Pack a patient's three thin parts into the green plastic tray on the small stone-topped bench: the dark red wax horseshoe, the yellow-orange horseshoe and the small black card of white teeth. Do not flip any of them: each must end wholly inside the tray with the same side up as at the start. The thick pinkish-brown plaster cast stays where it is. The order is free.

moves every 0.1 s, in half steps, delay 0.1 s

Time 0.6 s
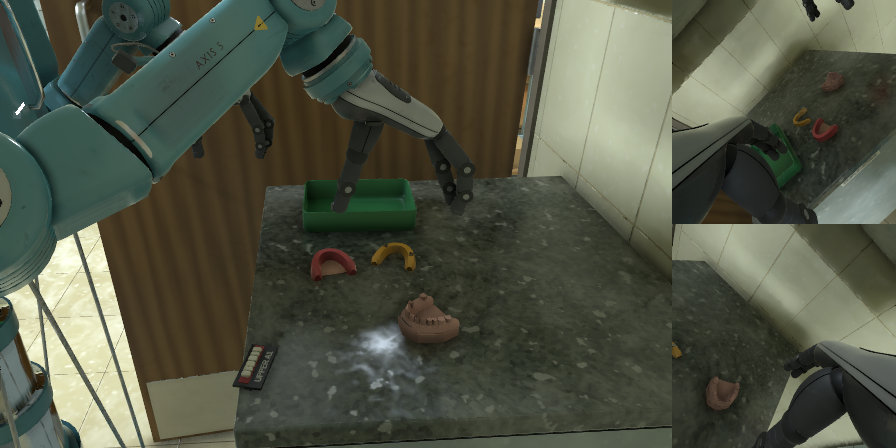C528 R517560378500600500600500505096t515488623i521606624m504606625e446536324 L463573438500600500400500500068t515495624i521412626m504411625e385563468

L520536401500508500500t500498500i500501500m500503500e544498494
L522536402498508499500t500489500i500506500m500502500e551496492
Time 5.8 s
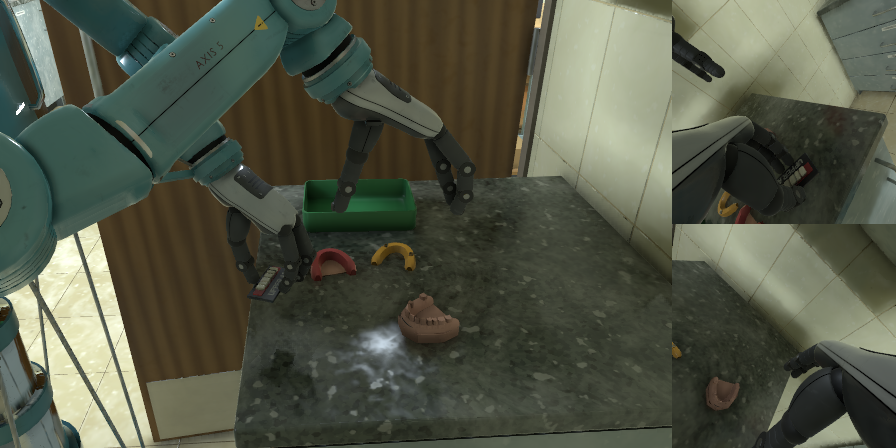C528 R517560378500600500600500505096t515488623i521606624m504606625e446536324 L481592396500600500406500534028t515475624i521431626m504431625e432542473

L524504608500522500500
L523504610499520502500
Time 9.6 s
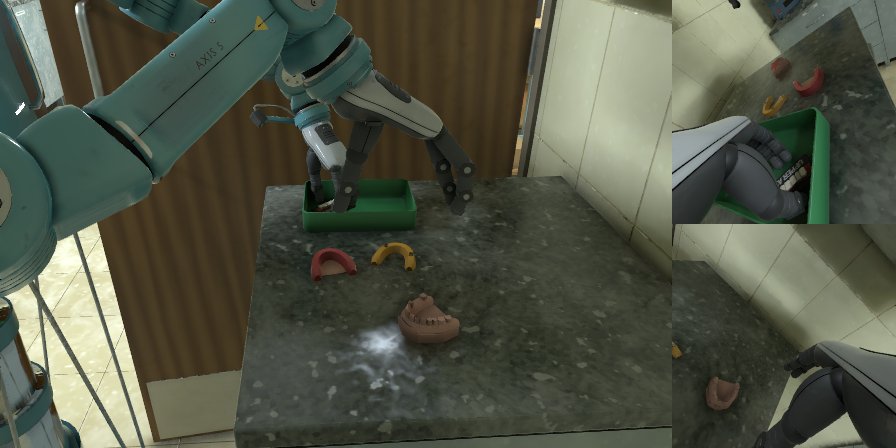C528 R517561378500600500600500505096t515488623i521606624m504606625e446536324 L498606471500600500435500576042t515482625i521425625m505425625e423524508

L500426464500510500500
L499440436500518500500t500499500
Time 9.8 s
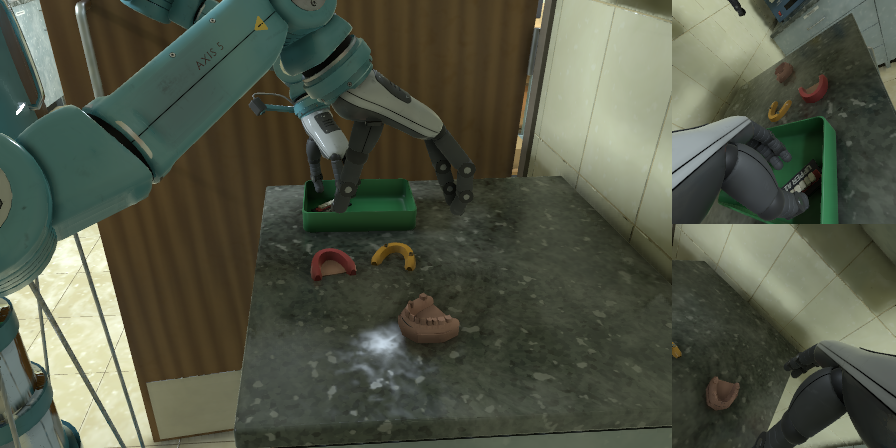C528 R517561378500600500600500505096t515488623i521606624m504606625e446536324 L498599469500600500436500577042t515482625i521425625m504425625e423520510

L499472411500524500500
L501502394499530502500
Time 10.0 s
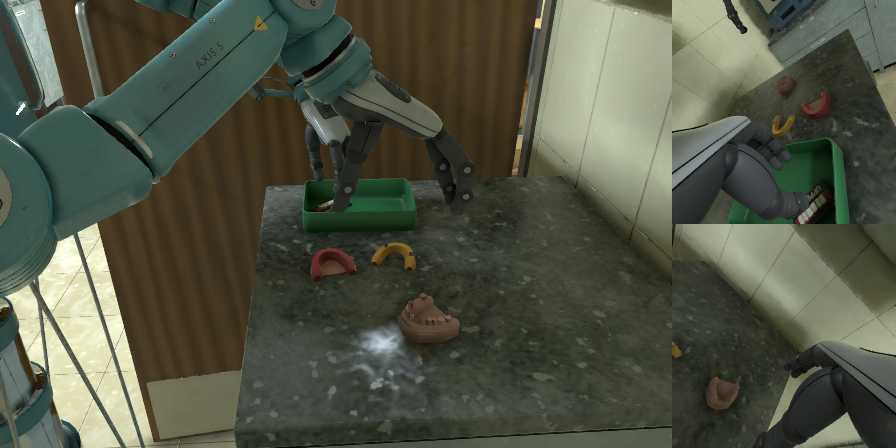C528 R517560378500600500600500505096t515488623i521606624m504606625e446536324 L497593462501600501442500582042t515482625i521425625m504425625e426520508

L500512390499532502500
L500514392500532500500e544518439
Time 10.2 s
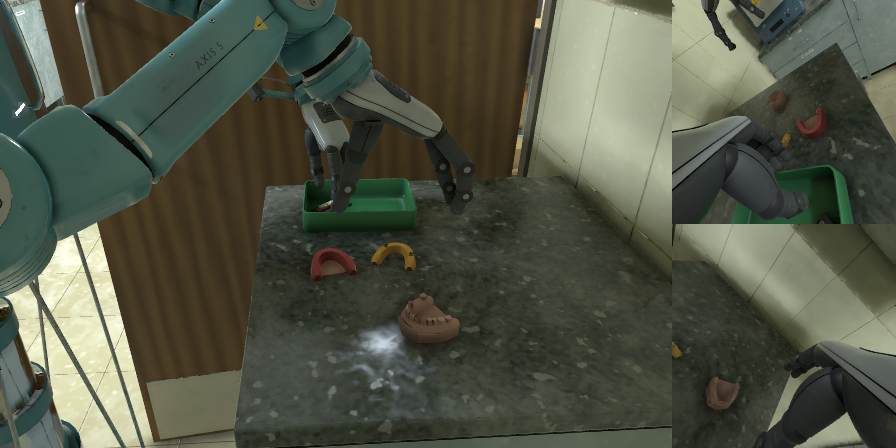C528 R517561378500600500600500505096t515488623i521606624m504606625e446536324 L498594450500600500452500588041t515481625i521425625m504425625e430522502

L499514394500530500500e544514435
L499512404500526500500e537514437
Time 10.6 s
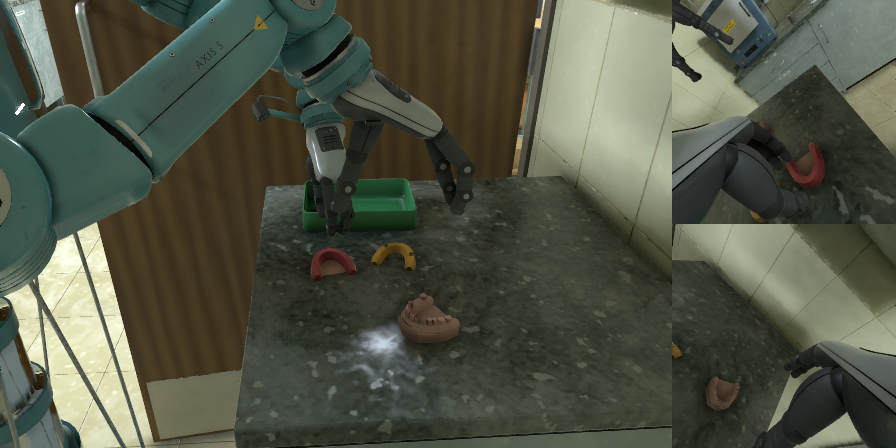C528 R517561378500600500600500505096t515488623i521606624m504606625e446536324 L497596429500600500470499596041t515481625i521425625m504425625e438525490

L500502481498506499500
hold
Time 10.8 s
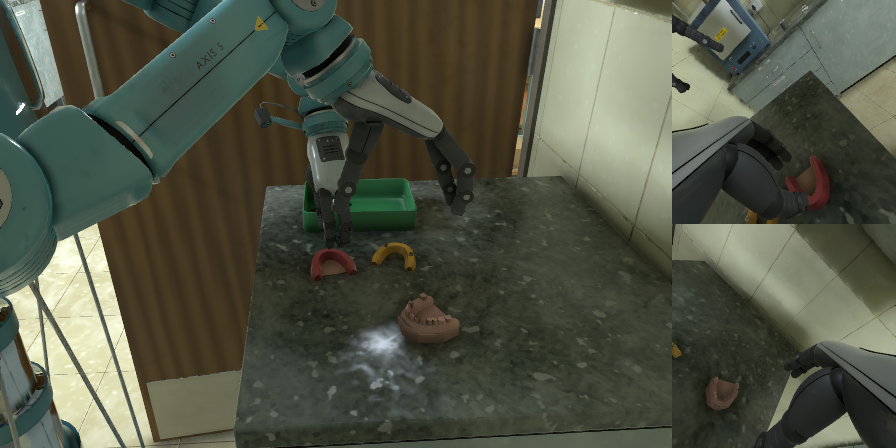C528 R517561378500600500600500505096t515488623i521606624m504606625e446536324 L498597426500600500474500597041t515481625i521425625m504425625e439525488

L498500499
hold
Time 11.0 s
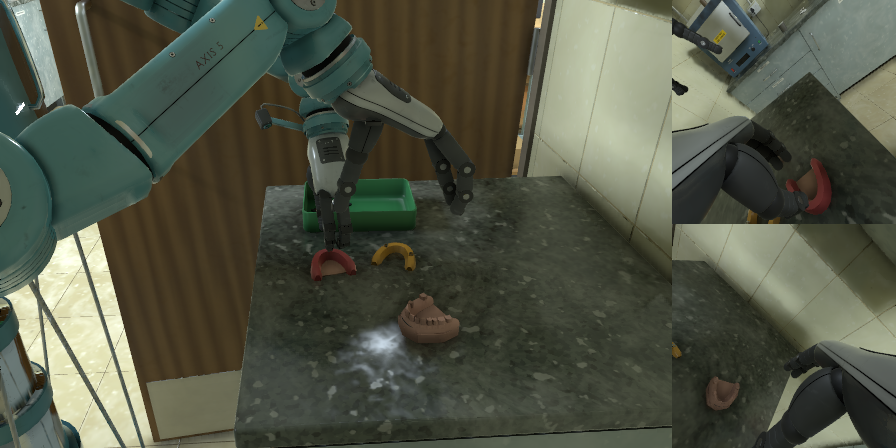C528 R517561378500600500600500505096t515488623i521606624m504606625e446536324 L497597425500600500474500597041t515481625i521425625m504425625e439525488

L499502502t500503500i500498500m500498500
L499510502t500508500i500492500m500492500
L500520500t500514500i500487500m500487500
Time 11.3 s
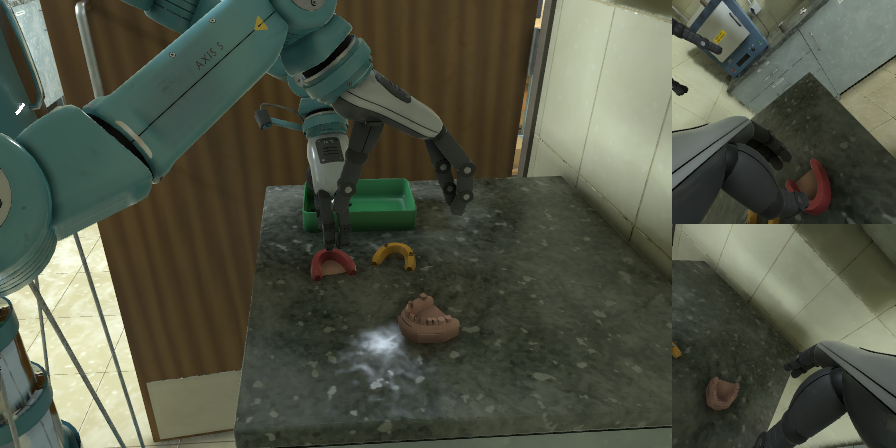C528 R517561378500600500600500505096t515488623i521606624m504606625e446536324 L497597426500600500474500597043t515482625i521424625m504424625e439526488

L500532500m500489500
L500538500
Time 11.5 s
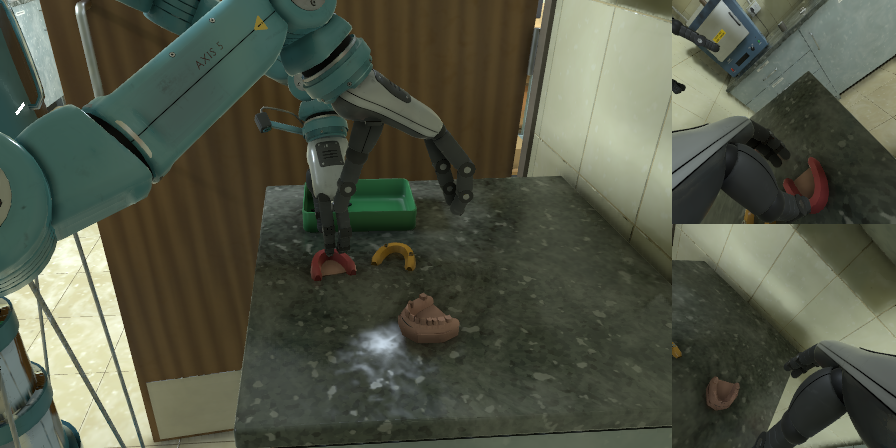C528 R517561378500600500600500505096t515488623i521606624m504606625e446536324 L497600426500600500474500597061t515491625i521415626m504415625e439527486

L498536499
L500528500
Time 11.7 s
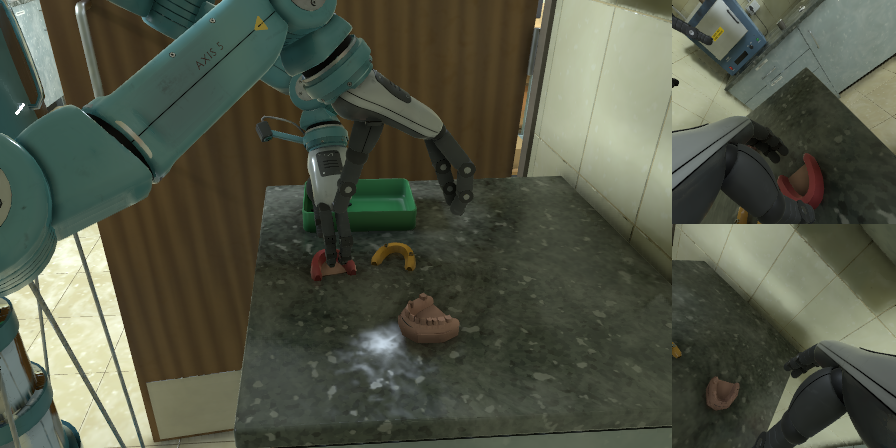C528 R517561378500600500600500505096t515488623i521606624m504606625e446536324 L497604426500600500474500597068t515495625i521412625m504412625e438529484

L502520501
L500516500
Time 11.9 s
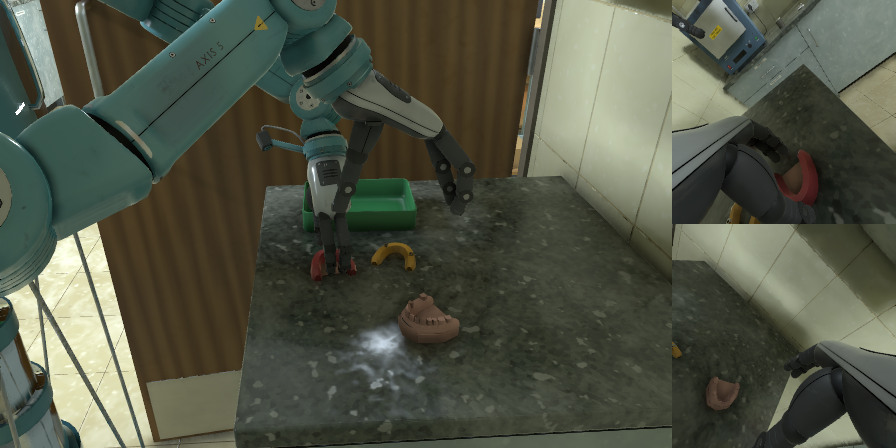C528 R517561378500600500600500505096t515488623i521606624m504606625e446536324 L497607426500600500474500597069t515495625i521412625m504412625e438531483

hold
hold
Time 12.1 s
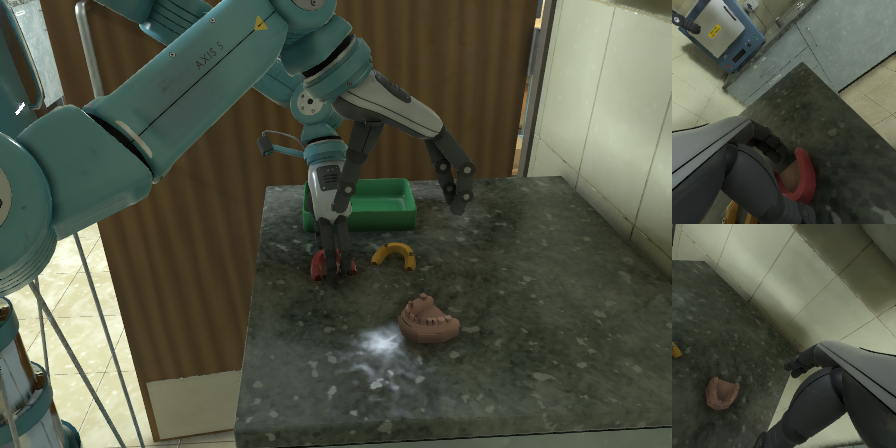C528 R517561378500600500600500505096t515488623i521606624m504606625e446536324 L497608426500600500474500597069t515495625i521412625m504412625e438531482

hold
L500500500t500496500i500505500m500505500
hold
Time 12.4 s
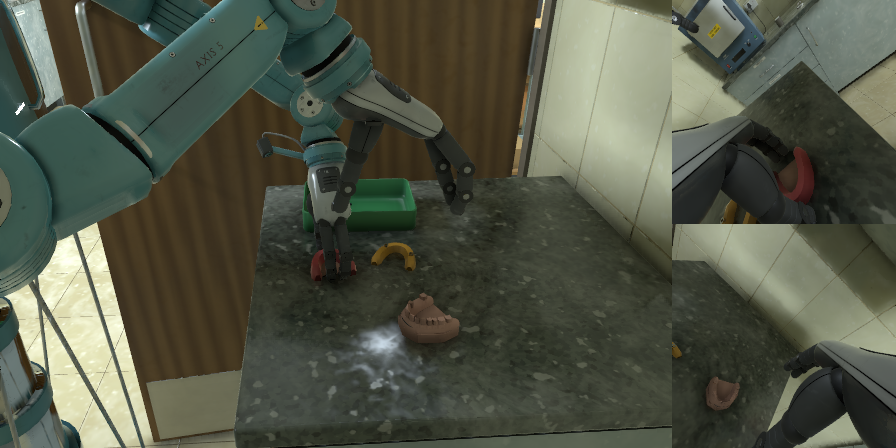C528 R517561378500600500600500505096t515488623i521606624m504606625e446536324 L497608426500600500474500597069t515495625i521412625m504412625e438531482

Lt500496500i500505500m500505500
Lt500496500i500505500m500505500
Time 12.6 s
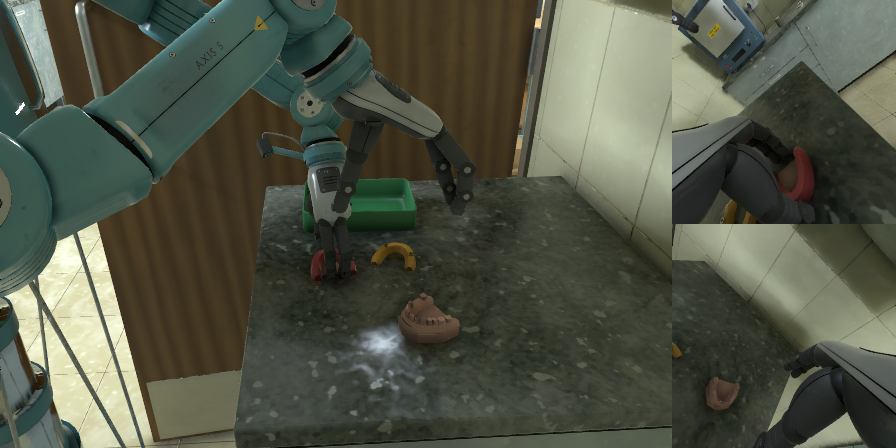C528 R517561378500600500600500505096t515488623i521606624m504606625e446536324 L497608426500600500474500597061t515492625i521416625m504416625e438531482

Li500505500m500505500
Lt500496500i500505500m500505500
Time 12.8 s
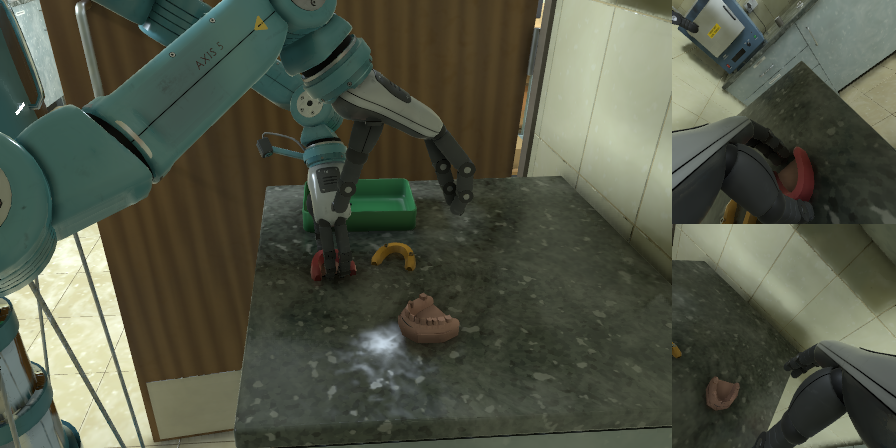C528 R517561378500600500600500505096t515488623i521606624m504606625e446536324 L497608426500600500474500597057t515490625i521419625m504418625e438531482

Lt500496500i500505500m500505500
Lt500496500i500505500m500505500
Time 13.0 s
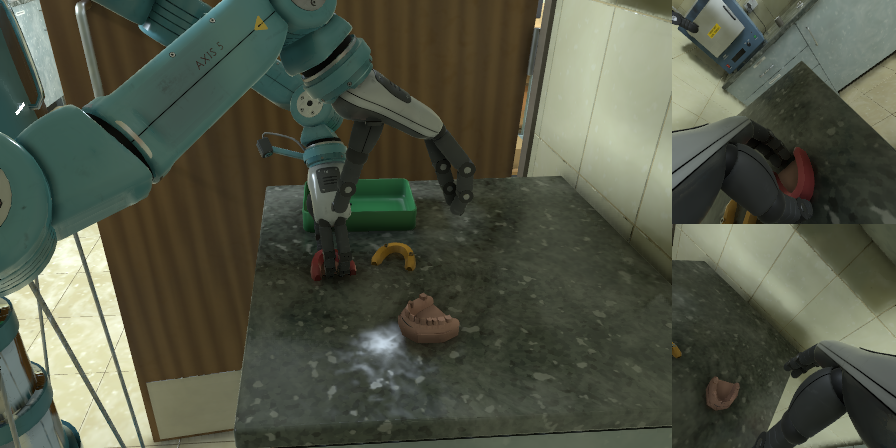C528 R517561378500600500600500505096t515488623i521606624m504606625e446536324 L497608426500600500474500597052t515489625i521421625m504421625e438531482

Lt500501500i500501500m501500500
Lt500493499i500504499m500501499
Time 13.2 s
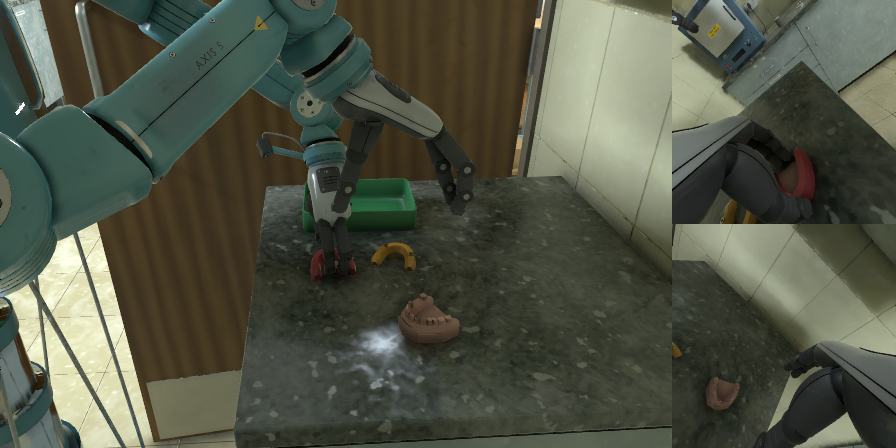C528 R517561378500600500600500505096t515488623i521606624m504606625e446536324 L497608426500600500474500597050t515489625i521423626m504423625e438531482

Lt501485498i500508499m500503499
Lt501480497i500511498m500506499
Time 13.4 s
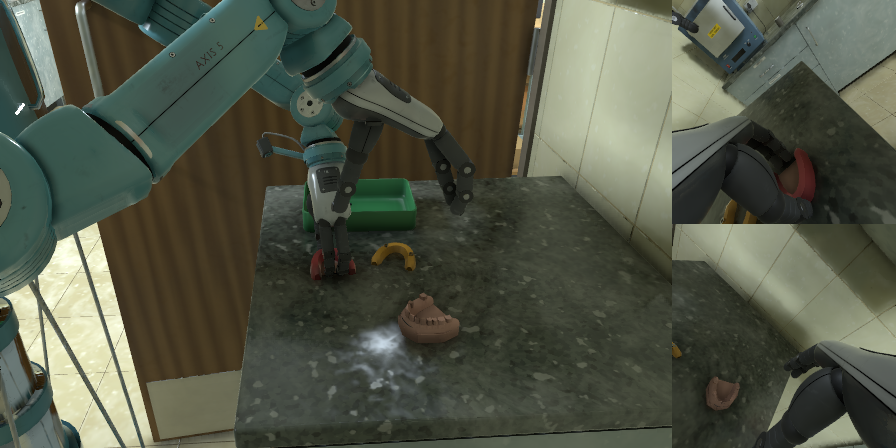C528 R517561378500600500600500505096t515488623i521606624m504606625e446536324 L497608426500600500474500597050t515488624i521424625m504423625e438531482

hold
Lt501481498i499514498m500509499
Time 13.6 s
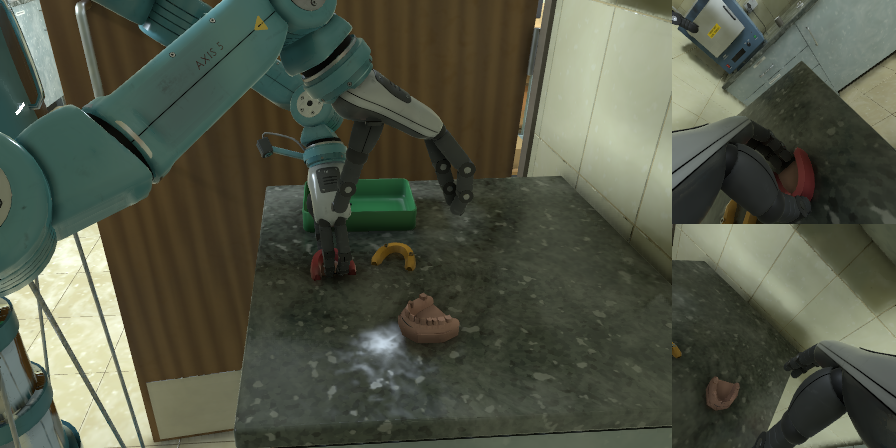C528 R517561378500600500600500505096t515488623i521606624m504606625e446536324 L497608426500600500474500597048t515486624i521424625m504423625e438531482

Lt501481497
hold
Lt502480497i500512498m500507498
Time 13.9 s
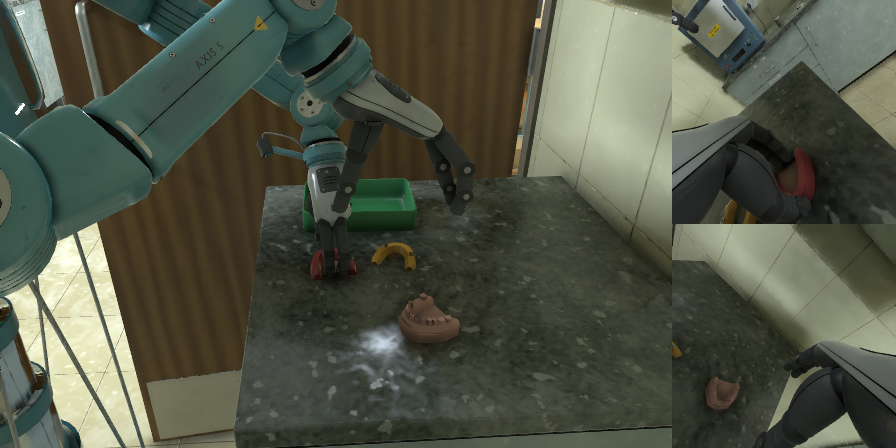C528 R517561378500600500600500505096t515488623i521606624m504606625e446536324 L497608426500600500474500597047t515487624i521425626m504424626e438531482

L500496500
L500474500
L502448501
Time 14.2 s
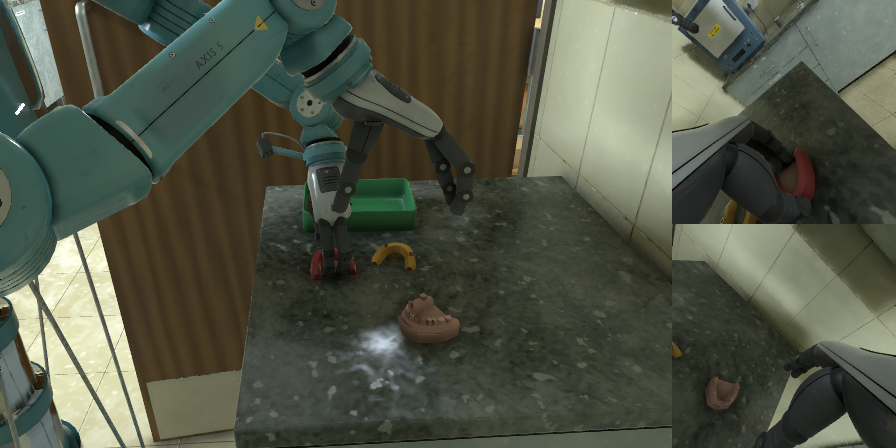C528 R517561378500600500600500505096t515488623i521606624m504606625e446536324 L497607426500600500474500597047t515487624i521425626m504424625e438530484

L504426508500492500500
L504420514500484500500e501452551
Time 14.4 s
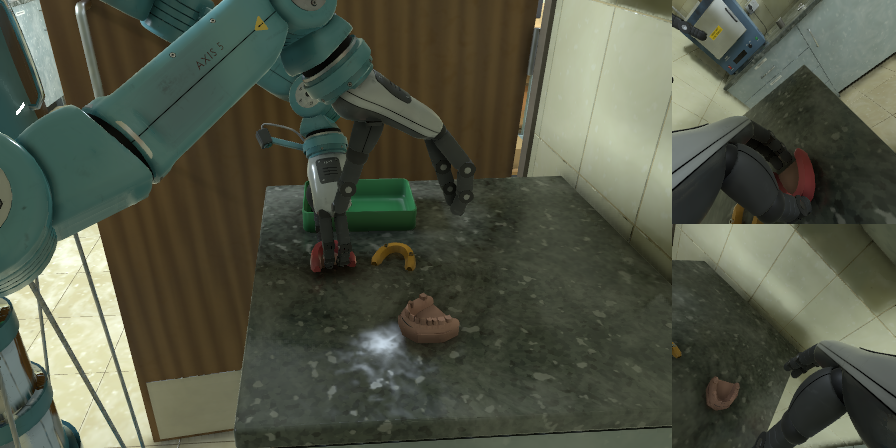C528 R517561378500600500600500505096t515488623i521606624m504606625e446536324 L497601426500600500474500597047t515487624i521425626m504424625e438527488

L505444521500474500500
L505478527500466500500
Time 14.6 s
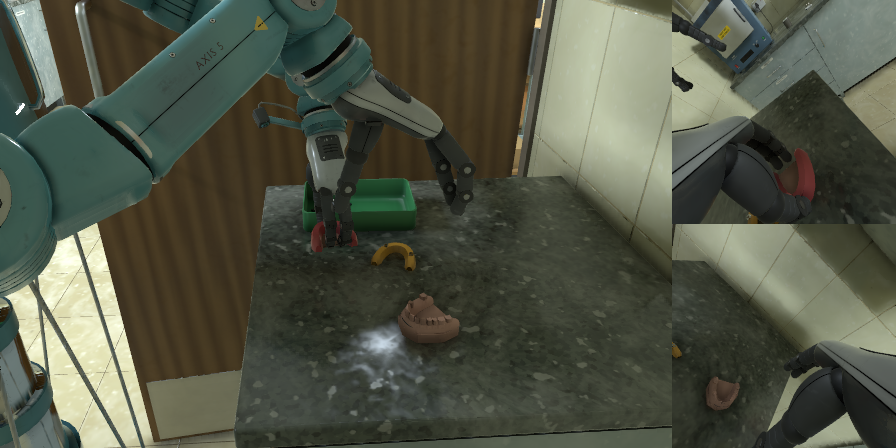C528 R517561378500600500600500505096t515488623i521606624m504606625e446536324 L498593428501600500467500594047t515487624i521425626m504424625e438522493

L507500530499462502500
L508502530499462502500
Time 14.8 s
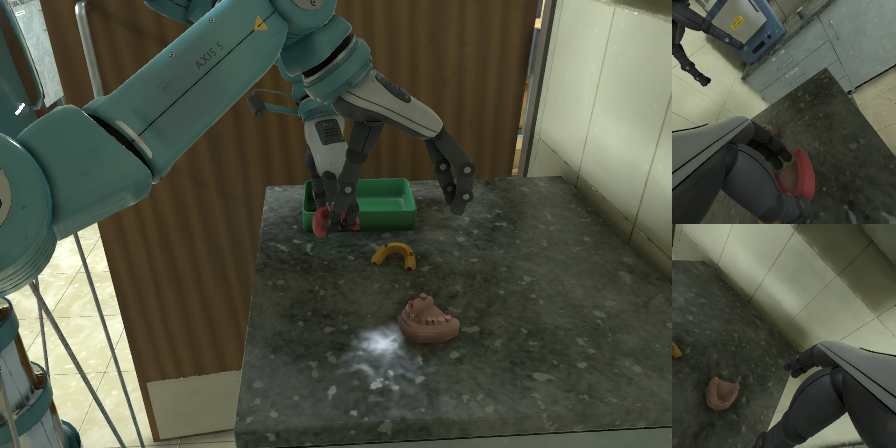C528 R517561378500600500600500505096t515488623i521606624m504606625e446536324 L498592431501600500455500589047t515487624i521425626m504424625e436521496

L508504530500464500500
L507504530500464500500
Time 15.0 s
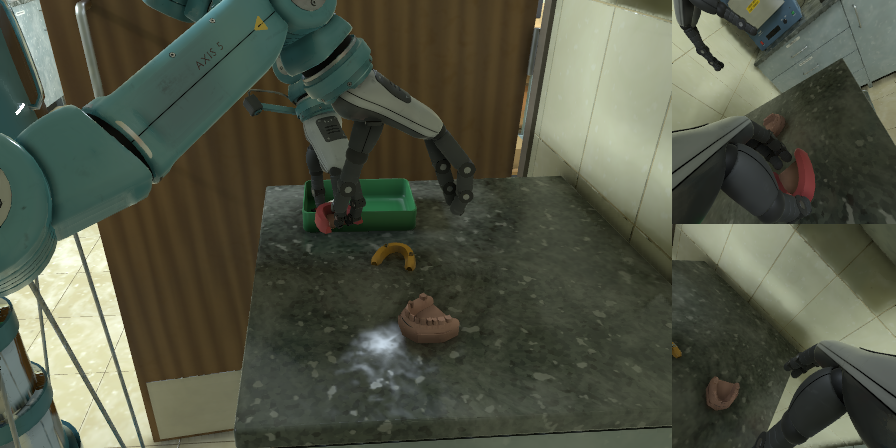C528 R517561378500600500600500505096t515488623i521606624m504606625e446536324 L499592434500600500443500582047t515487624i521425626m504424625e435521498

L507504530500462500500
L508504530500462500500
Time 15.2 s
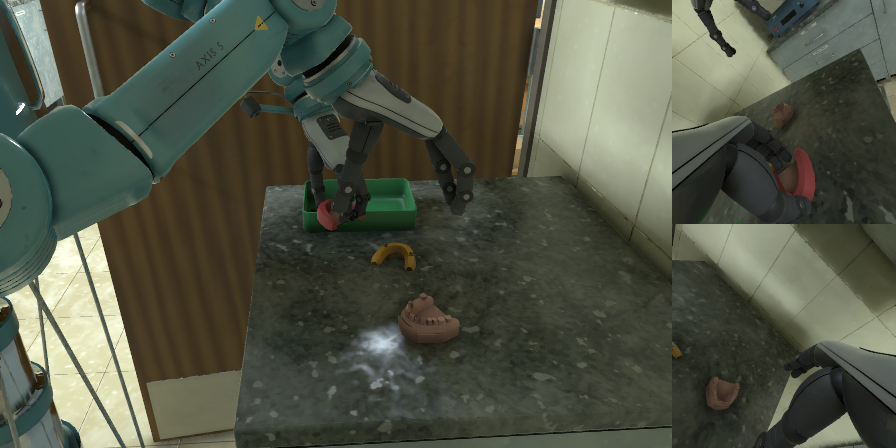C528 R517561378500600500600500505096t515488623i521606624m504606625e446536324 L500592437500600500433500574047t515487624i521425626m504424625e433521500

L508504530500462500500
L509502529500462500500
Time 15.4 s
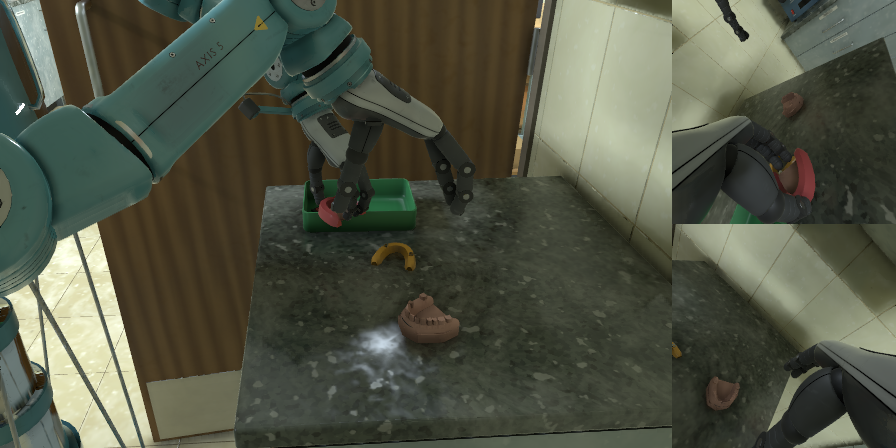C528 R517561378500600500600500505096t515488623i521606624m504606625e446536324 L501593440500600500423500564047t515487624i521425626m504424625e431522501

L508504530500462500500
L508504530501462498500
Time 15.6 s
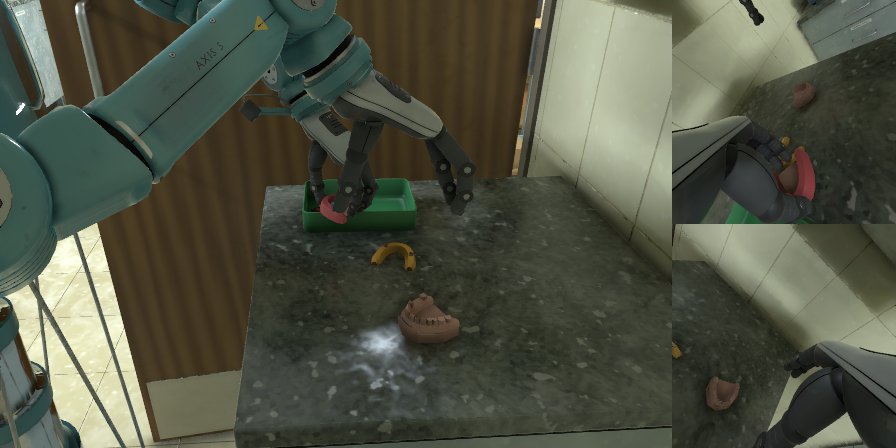C528 R517561378500600500600500505096t515488623i521606624m504606625e446536324 L502593443500600500415500553047t515487624i521425626m504424625e430523502

L507504530501462498500
L507502530500462500500
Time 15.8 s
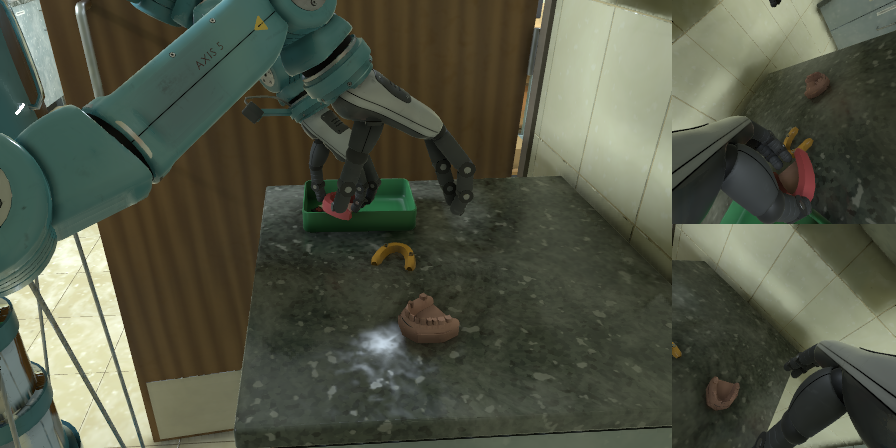C528 R517561378500600500600500505096t515488623i521606624m504606625e446536324 L503593447500600500409500541047t515487624i521425626m504424625e428525503

L508502530500462500500
L508504530500462500500e494508498
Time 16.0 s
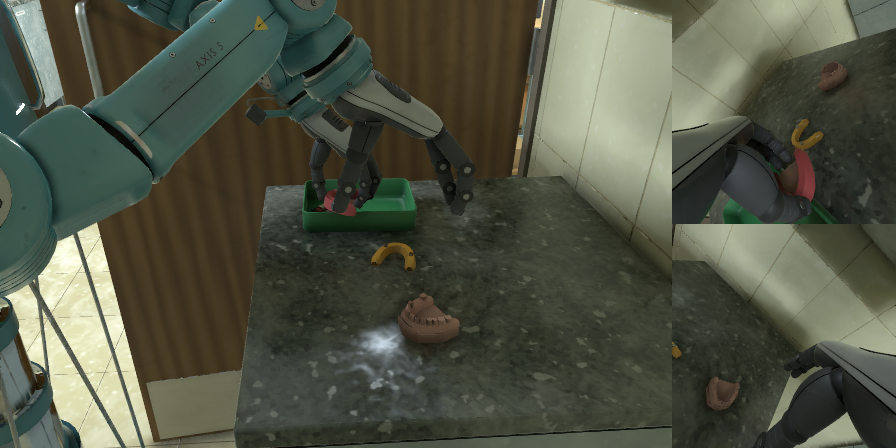C528 R517561378500600500600500505096t515488623i521606624m504606625e446536324 L503594450500600500404500528047t515487624i521425626m504424625e427526503

L507504528500462500500e497508497
L507504528500462500500e498510495
